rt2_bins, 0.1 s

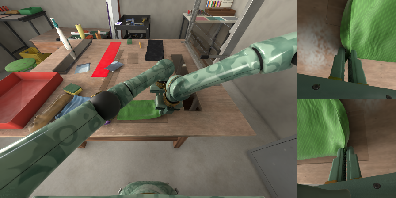R 468 -68 50, 14 19 -97, 5 -98 -18, 4. L 574 -58 33, 0 5 -100, 0 100 5, 8. Base. Head 0 50. Camera 182 0 498, 64 0 -77, 0 -100 0

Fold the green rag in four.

0 128 129 130 125 128 128 251 129 129 132 128 128 128 240 128 128 128 128 128
